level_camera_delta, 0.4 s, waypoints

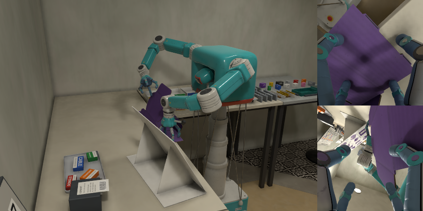R -67 517 1744, 22 38 -90, 94 -31 10, 79, tips 0 -46 123, 46 0 124, 0 46 123, -46 0 123. L 49 703 1425, 0 100 0, 31 0 -95, 101, tips 0 57 123, 57 0 123, 0 -58 123, -57 0 123. Base. Camera 1538, 0 34 94, 100 1 0

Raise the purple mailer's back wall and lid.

R562553518509480511499t500500500i501500499m500500500r500500500 L501512499499499499499t500500500i497500501m500500500r495500500 B500500500
